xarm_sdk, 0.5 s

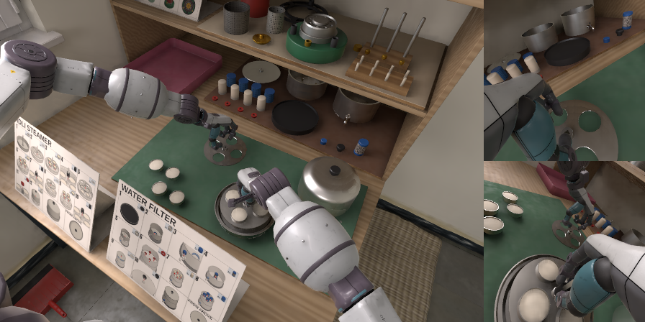R 643 -46 109, 0 0 -100, 67 74 0, 12, tips 22 41 153, 34 72 154, 9 74 154. L 843 195 47, -2 -24 -97, -99 11 0, 22, tips 24 -28 133, 25 -87 135, 8 -54 93. Base. Camera 201 -303 926, 53 34 -77, 58 -82 3
right.set_servo_cartesian([643.0, -46.5, 109.2, 179.7, -0.1, 138.0])
right.set_gripper_position(84)
right.move_thumb(21.7, 41.0, 152.7)
right.move_index(33.5, 72.2, 154.0)
right.move_middle(9.1, 74.0, 154.4)
left.set_servo_cartesian([842.9, 195.0, 47.1, -179.9, -14.0, -96.1])
left.set_gripper_position(158)
left.move_thumb(24.0, -28.4, 133.1)
left.move_index(25.0, -87.3, 135.2)
left.move_middle(8.3, -54.5, 93.0)
base.move(0.0, 0.0, 0.0)

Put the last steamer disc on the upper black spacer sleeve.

right.set_servo_cartesian([643.1, -46.4, 108.1, 179.8, -0.1, 138.0])
right.set_gripper_position(93)
right.move_thumb(21.7, 39.9, 152.7)
right.move_index(33.6, 73.2, 154.1)
right.move_middle(8.8, 74.9, 154.3)
left.set_servo_cartesian([841.5, 194.6, 17.2, -179.4, -13.5, -96.2])
left.set_gripper_position(103)
left.move_thumb(24.0, -33.3, 133.1)
left.move_index(26.1, -81.3, 135.2)
left.move_middle(8.3, -54.5, 93.3)
base.move(0.1, 0.1, 0.0)
